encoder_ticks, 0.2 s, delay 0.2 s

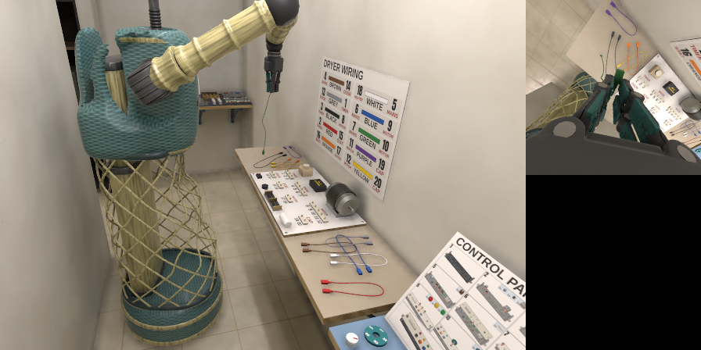R joints 121 6 76 107 117 73 52, 531 226 1247, 1 0 -100, 65 -76 0, 11. Torso joints 796. Base. Camera 442 -1426 1589, 3 89 -45, 100 -2 3
3425,2114,2914,3264,3384,2875,2644,11,796,0,0,2048

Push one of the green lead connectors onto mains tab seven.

3546,2100,2872,3233,3515,2855,3144,9,794,0,0,2048
